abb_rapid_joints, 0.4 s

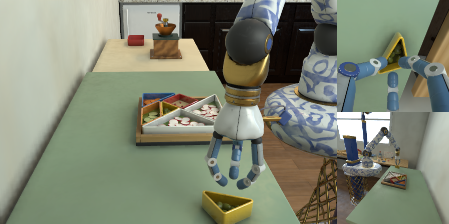R joints -31 32 15 105 -7 37 -21, 401 345 82, 4 13 -99, 33 94 14, 21, tips 0 -19 146, 16 10 146, -16 9 147. Torso joints 531. Base. Camera 553 842 459, -5 -90 -43, -100 6 1
MoveAbsJ [-31.3,32.0,15.5,105.3,-7.5,37.0,-21.1], vmax, fine, tool0;
g_MoveTo 21.2;
Set_thumb [0.0,-18.7,146.3];
Set_index [16.2,9.5,146.5];
Set_middle [-15.9,9.2,146.7];
Set_torso [531.3];
Set_base [0.0,0.0,0.0];

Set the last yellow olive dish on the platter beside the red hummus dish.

MoveAbsJ [-31.3,34.6,14.9,104.8,-8.1,35.0,-21.2], vmax, fine, tool0;
g_MoveTo 21.7;
Set_thumb [0.0,-18.8,146.3];
Set_index [16.4,9.7,146.6];
Set_middle [-16.1,9.4,146.9];
